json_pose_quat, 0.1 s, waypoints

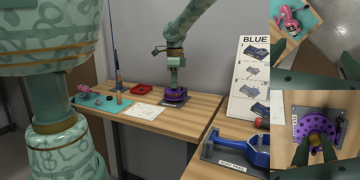R 277 -402 78, -1 1 -100, 96 -28 -1, 24. L 398 104 205, 0 0 -100, 0 100 0, 110. Base. Camera -516 -247 355, 94 1 -34, -1 -100 -7
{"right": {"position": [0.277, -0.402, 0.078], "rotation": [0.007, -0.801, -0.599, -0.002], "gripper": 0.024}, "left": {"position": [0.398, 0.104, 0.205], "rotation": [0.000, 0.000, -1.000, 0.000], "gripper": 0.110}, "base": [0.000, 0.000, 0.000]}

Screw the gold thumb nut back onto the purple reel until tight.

{"right": {"position": [0.278, -0.402, 0.078], "rotation": [0.004, -0.800, -0.600, -0.001], "gripper": 0.000}, "left": {"position": [0.398, 0.103, 0.205]}, "base": [0.000, 0.000, 0.001]}
